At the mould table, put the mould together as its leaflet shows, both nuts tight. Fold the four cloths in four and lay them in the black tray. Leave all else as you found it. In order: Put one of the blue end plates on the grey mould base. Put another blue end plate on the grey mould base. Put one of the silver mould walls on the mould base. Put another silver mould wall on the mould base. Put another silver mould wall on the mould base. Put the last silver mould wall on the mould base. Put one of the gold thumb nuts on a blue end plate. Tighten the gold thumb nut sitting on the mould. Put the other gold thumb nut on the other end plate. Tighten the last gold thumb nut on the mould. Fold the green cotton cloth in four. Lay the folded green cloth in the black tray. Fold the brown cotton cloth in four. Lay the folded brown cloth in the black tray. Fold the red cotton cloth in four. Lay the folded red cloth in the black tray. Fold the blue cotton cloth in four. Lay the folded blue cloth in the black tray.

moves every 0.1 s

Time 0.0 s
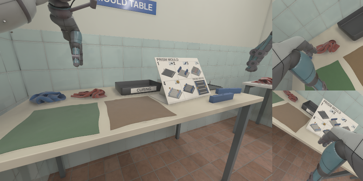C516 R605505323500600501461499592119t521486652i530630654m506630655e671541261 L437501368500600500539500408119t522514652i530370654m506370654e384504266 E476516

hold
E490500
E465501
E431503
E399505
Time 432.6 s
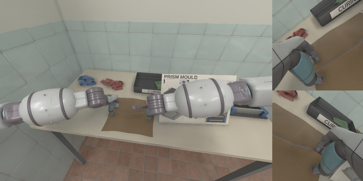C540 R521642357500600500516500599042t522527653i529589655m506588654e622545303 L463641366500600500484500401043t521475653i529411654m506411654e355575290 E506540

Rt500505500i500495500m500496500 Lt500496500i500504500m500504500
Rt500505500i500495500m500496500 Lt500496500i500504500m500504500
Rt500505500i500495500m500496500 Lt500496500i500504500m500504500
Rt500505500i500495500m500496500 Lt500496500i500504500m500504500
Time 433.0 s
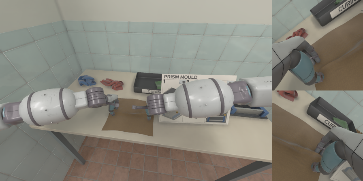C540 R521642357500600500516500599031t522531654i529583655m506583654e622545303 L463641366500600500484500401034t521471653i529416654m506416654e355575290 E506540

Rt500505500i500495500m500496500 Lt500496500i500504500m500504500
Rt500505500i500495500m500496500 Lt500496500i500504500m500504500
Rt500505500i500495500m500496500 Lt500495500i500504500m500504500
Rt500506500i500495500m500496500 Lt500495500i500504500m500504500
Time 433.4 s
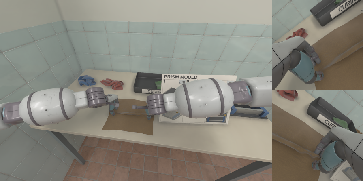C540 R521641357500600500516500599021t522536654i529578655m506578654e622545303 L463641366500600500484500401026t521467653i529421654m506421654e355575290 E506540

Rt500506500i500494500m500496501 Lt500495500i500504500m500504500
Rt500506500i500494500m500496501 Lt500495500i500504500m500504500
Rt500507499i500494500m500495500 Lt500495500i501504500m500504500
Rt500507499i500494499m500494499 Lt500495500i501504500m500504500
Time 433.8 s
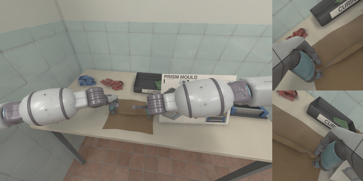C540 R521641357500600500516500599009t521542654i529571655m506573655e622545303 L463641366500600500484500401016t522462653i530425654m506426654e355574290 E506540

Rt500506499i501494499m500494499 Lt500494499i500504500m500504500
Rt500505500i501494500m500495500 Lt500494499i500504500m500504500
Rt500505500i500495500m500495500 Lt500495500i500505500m500504500
Rt500506500i500494500m500495500 Li500506500m500504500
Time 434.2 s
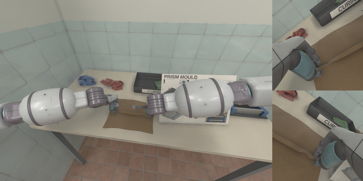C540 R521641357500600500516500599001t521546654i530566655m506567655e622545303 L463641366500600500484500401007t522457653i530429655m506430654e355574290 E506540

Rt500502499i500494499m500494500 Lt499495500i500506500m500504500
Rt500505499i500496499m500496499 Lt499494499i500507499m500505500
Rt501516495i499490496m500495497 L500503500t499493499i500509499m500505500
Rt502527491i499485494m501493496 Lt499493500m500505500
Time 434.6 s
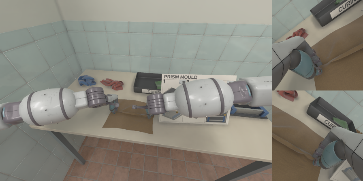C540 R521641357500600500516500599000t521544655i530563655m506565655e622545303 L463641366500600500484500401000t522454654i530434656m506435655e355575290 E506540

Rt504535487i498481492m501490495 Lt500494498m500502499
Ri498482492 Lt501483494i499513495m500506497
Lt502472489i498521492m501511495
Ri494487494 Lt503468488i498522491m501512495
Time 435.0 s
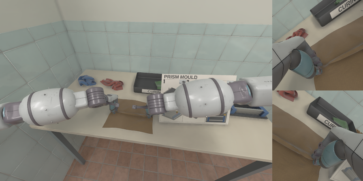C540 R521641357500600500516500599000t521546655i533558653m506563654e622545303 L463641366500600500484500401000t522454654i531435656m506436655e355575290 E506540

Rt503534487
hold
hold
Lt504468487i500521491
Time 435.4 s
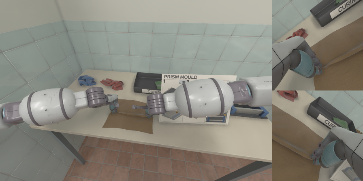C540 R521641357500600500516500599000t521547655i535557653m506562654e622545303 L464641366500600500484500401000t521454654i529437655m506438655e355575290 E506540

hold
hold
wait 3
R500496501 L498496501
R499488501 L497488501
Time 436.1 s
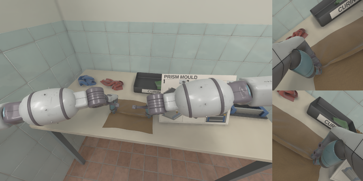C540 R520641357500600500516500599000t521547655i535557653m506562654e622545303 L463640366500600500484500401000t520453654i527436655m506438655e355574290 E506540

R498479501e500486500 L497478501e496487501
R497473500t504533487e500482500 L497471501
R496467500e499479500 L495466501
R494465499e499480500 L494466500
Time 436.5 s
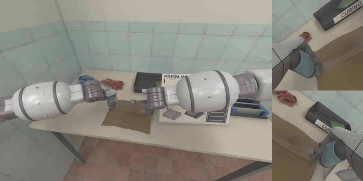C540 R519631357500600500516500599000t520548654i535556653m506562654e622539302 L462630366500600500484500401000t520453654i527436655m506438655e353569289 E506540

R492464500m500492496e497480501 L493465500
R491466500e495480502 L491466500
R490466500e494480502 L489465500
R488467499e493481503 L489467499
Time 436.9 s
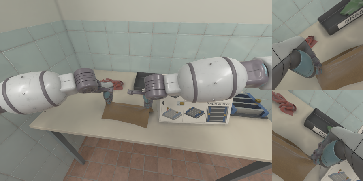C540 R516616357500600500516500599000t520548654i535556653m505562654e621530303 L459616366500600500484500401000t520453654i527436655m506438655e350562288 E506540

R485468499e489483505 L486468499
R483474498e486485507 L483475498
R480481498m502492496 L479480498
R477488497 L477488497
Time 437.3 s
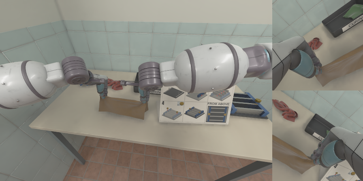C540 R509605356500600500516500599000t520548654i535556653m505562654e616524305 L452605365500600500484500401000t520453654i527436655m506438655e346557283 E506540

R477496496 L477495496
R479498496 L479497496
R483500497e484498509 L482500496
R487499498e486498507 L487500497
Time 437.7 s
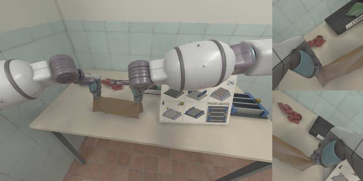C540 R501604354500600500516500599000t520548654i535556653m506562654e609524309 L444603364500600500484500401000t520453654i527436655m506438655e341555276 E506540

R493499499e491498504 L493500499
hold
hold
hold
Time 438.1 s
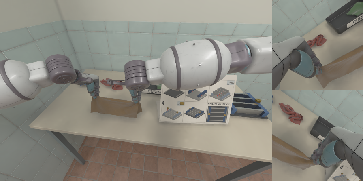C540 R499604354500600500516500599000t520548654i535556653m506562654e607523310 L442603363500600500484500401000t520453654i527436655m506438655e340554274 E506540

hold
L499500500
hold
L498500500
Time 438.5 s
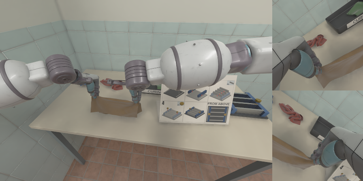C540 R499604354500600500516500599000t520548654i535556653m506562654e607523310 L442603363500600500484500401000t520453654i527436655m506438655e340554274 E506540

hold
hold
hold
hold
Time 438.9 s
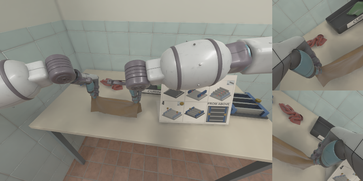C540 R499604354500600500516500599000t520548654i535556653m506562654e607523310 L441603363500600500484500401000t520453654i527436655m506438655e340554274 E506540

hold
hold
hold
hold
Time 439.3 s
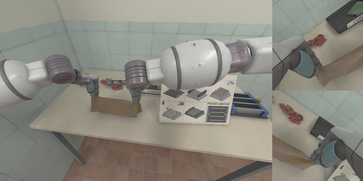C540 R499604354500600500516500599000t520548654i535556653m506562654e607523310 L441603363500600500484500401000t520453654i527436655m506438655e340554274 E506540

R499502497 L499503497
R499505494 L499505495
R499510496 L499510497
R501513502 L500513502
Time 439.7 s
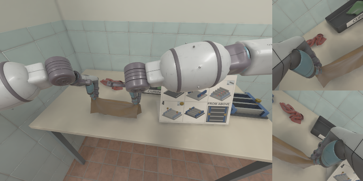C540 R499605353500600500516500599000t520548654i535556653m506562654e607524311 L441605362500600500484500401000t520453654i527436655m506438655e339554273 E506540

R502516507 L501516507
R502517510e498508502 L502516510
R502517512e497507502 L502517512
R502517514 L502517513
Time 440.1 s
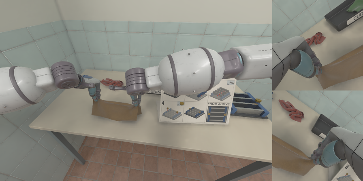C540 R499612356500600499516500599000t520548654i535556653m506562654e606528311 L442612366500600500484500401000t520453654i527436655m506438655e341557275 E506540

R503516516 L502516515
R503517516 L502517516
R503515517 L503516517
R503515517e497507502 L503516517
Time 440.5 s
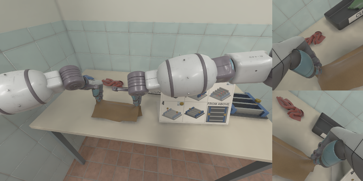C540 R500619363500600499516501599000t520548654i535556653m506562654e606533312 L443618372500600500484500401000t520453654i527436655m506438655e344561279 E506540

R503515517 L502515517e507505510
R503516517 L502515517e507504510
R503515516 L502514517
R503515517 L503516517
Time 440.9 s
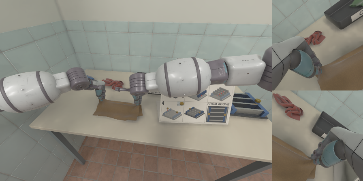C540 R502625370500600499516501599000t520548654i535556653m506562654e605536313 L444624379500600500484500401000t520453654i527436655m506438655e347563283 E506540

R503515517 L503516517
R503516517 L502515517
R503516517 L502515517
R503515517e494507503 L502515517
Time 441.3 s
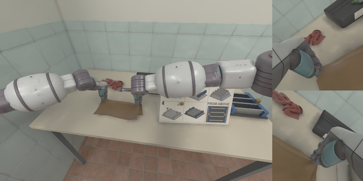C540 R502631376500600499516501599000t520548654i535556653m506562654e603540314 L445631386500600499484500401000t520453654i527436655m506438655e351566287 E506540

R503514517 L502515517
R503513517 L503514517
R503512516 L502512517
R503511516501500500500 L503510516
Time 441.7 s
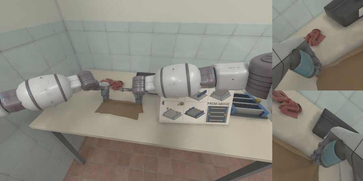C540 R504637383500600499516501599000t520548654i535556653m506562654e602543315 L446636393500600499484499401000t520453654i527436655m506438655e355570291 E506540

R503508514 L502508514
R502507512 L502507512e506501507
R502505510 L501505510
R501505507e497500501 L501503507
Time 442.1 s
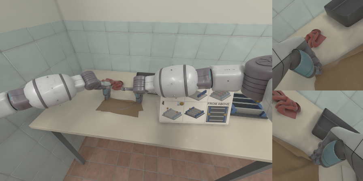C540 R504639388500600500516500599000t520548654i535556653m506562654e600545316 L447639398500600500484500401000t520453654i527436655m506438655e358571294 E506540

R501503504 L500503504
hold
hold
hold
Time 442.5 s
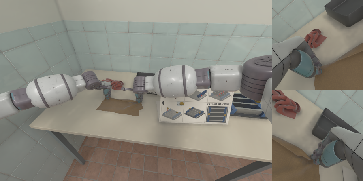C540 R505640390500600500516500599000t520548654i535556653m506562654e600545316 L447640399500600500484500401000t520453654i527436655m506438655e358571295 E506540

hold
R501498504500499500500 L500500501500499500500
R501495507500498500500 L500499503500498500500
R501492511500497500500 L501498504500497500500
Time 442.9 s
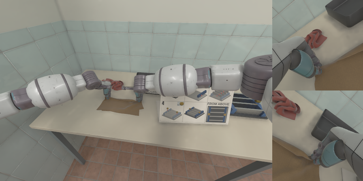C540 R505639391500600500514500599000t520548654i535556653m506562654e600545316 L447639400500600500486500401000t520453654i527436655m506438655e358571295 E506540

R501491513500496500500 L501497505500496500500
R501490515500495500500 L501496506500495500500
R501489516500494500500 L500496506500494501500
R502489517500495500500e500491500 L500495506500494501500
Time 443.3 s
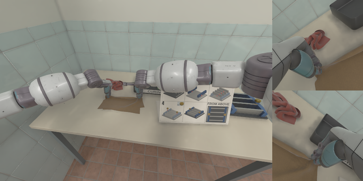C540 R505635397500600500507500600000t520548654i535556653m506562654e600543316 L447638402500600500493500400000t520453654i527436655m506438655e360572297 E506540

R502489516500495500500e499491501 L501495506500495500500
R501490515501495500500e500493500 L501495506501496500500
R501491514500496500500e498496501 L501496506500496500500
R501491513500497501500 L501495505500496500500
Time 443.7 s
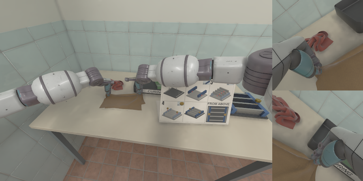C540 R506631403501600500501500600000t520548654i535556653m506562654e599540316 L448636404500600500499500400000t520453654i527436655m506438655e362572299 E506540

R501494511500497501500 L501497504500497501500
R500496508 L500497503501498501500
R500496507501498500500 L500497503500498500500
L500499501500499500500
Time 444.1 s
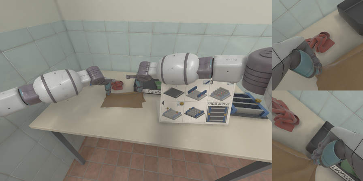C540 R506629406500600500498500600000t520548654i535556653m506562654e599539316 L448635405500600500503500400000t520453654i527436655m506438655e363571300 E506540

R500499501
L500500500
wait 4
L501500500
hold
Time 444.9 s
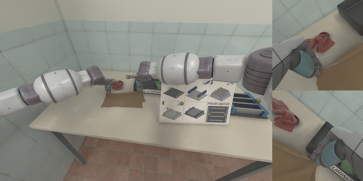C540 R506629406500600500497500600000t520548654i535556653m506562654e599539316 L448635405500600500502500400000t520453654i527436655m506438655e363572300 E506540

hold
hold
hold
R500495497 L500495498
R499490493500501500500 L499489495500501500500
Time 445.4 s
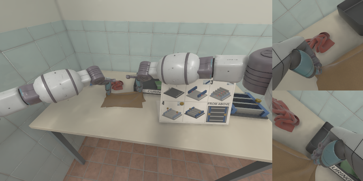C540 R506628405500600500498500600000t520548654i535556653m506562654e599539316 L448633405500600500502500400000t520453654i527436655m506438655e363571300 E506540

R499485489500502500500 L499482492500502500500
R499482486500503500500e505486497 L498479490500502500500
R499479485 L498476490500502500500
R498478484499503499500 L498474489499503500500e491486495
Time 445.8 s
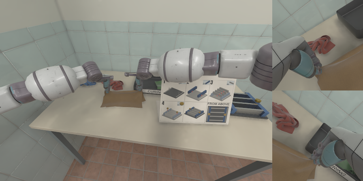C540 R505620400500600501501499600000t520548654i535556653m506562654e601535315 L448625401500600501499501400000t520453654i527436655m506438655e360568298 E506540

R498479483499503499500 L498474489499503500500e491485495
R497479482499503500500 L498474489500503500500
R498481481500502500500 L498477486
R498483479500502500500 L498479484499502499500
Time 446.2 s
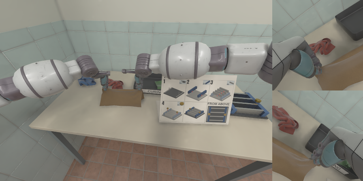C540 R504612393500600501504499600000t520548654i535556653m506562654e604530313 L447615396500600501496501400000t520453654i527436655m506438655e356563295 E506540

R498486476499503500500e505488496 L498481481499503499500
R497487475499503500500e505488496 L497484480499503500500
R496488474499502499500e503489497 L497485479500503500500
R497489474499502499500e503491497 L497486478
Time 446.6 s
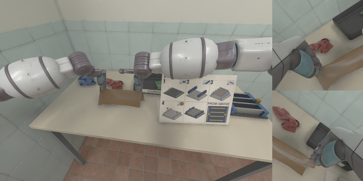C540 R503607382500600500508500600000t520548654i535556653m506562654e606525311 L446608387500600501492501400000t520453654i527436655m506438655e352560291 E506540

R497488474500503500500e502490497 L497485479500502500500
R497488474500503500500e502490497 L498486479499502500500
R497492473e501494498 L497489478499503500500
R496494473499502499500e502493498 L497492478499503500500
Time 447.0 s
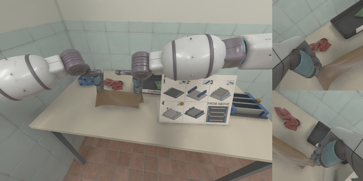C540 R502603372500600501511499599000t520548654i535556653m506562654e607522310 L444603379500600501488501401000t520453654i527436655m506438655e347557286 E506540

R496498472499503500500e500495499 L496496477499503500500
R495499472499503500500 L497499477
R496501472499503500500 L496501476499502500500
R495500472500503499500 L497501477500503500500
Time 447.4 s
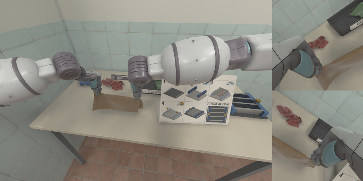C540 R500603361499600500515500599000t520548654i535556653m506562654e608521310 L443603369500600500485500401000t520453654i527436655m506438655e343556279 E506540

R496501472500503499500e496498502 L496501477500503500500
R495503473e496497502 L497503478499503500500
R496507479499502500500e497499502 L497507481
R498512485 L498512487
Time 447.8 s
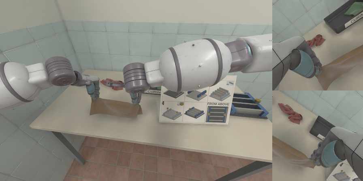C540 R499605351500600501518499598000t520548654i535556653m506562654e606521311 L442605361500600500482500402000t520453654i527436655m506438655e340555273 E506540

R500519496 L499519498
R501523506 L501522507
R502523515 L502522515
R502521519e498511503 L502521519
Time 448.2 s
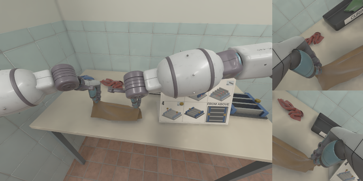C540 R499614354500600500518500598000t520548654i535556653m506562654e605526312 L442613364500600499482500402000t520453654i527436655m506438655e340557273 E506540

R503520520e497510503 L503521520
R503519521e498510503 L503520520e508507513
R503518521 L503518521
R503519522 L503518522
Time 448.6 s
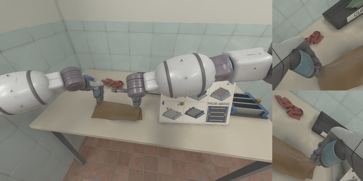C540 R500621362500600500518500598000t520548654i535556653m506562654e604530313 L444621373500600499482499402000t520453654i527436655m506438655e344560279 E506540

R504520521 L503520521
R504520521 L503520521
R503518521e495509503 L503519521501500500500
R503519521 L503519521
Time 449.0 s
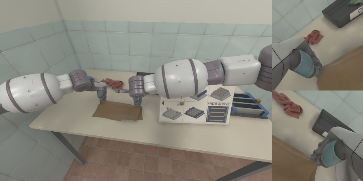C540 R501628370500600499518501598000t520548654i535556653m506562654e603535314 L445628381500600499482499402000t520453654i527436655m506438655e348564284 E506540

R503518522 L502518521
R503519521 L502518521
R503516521 L503516521
R503514519e495507502 L503514520e511505512
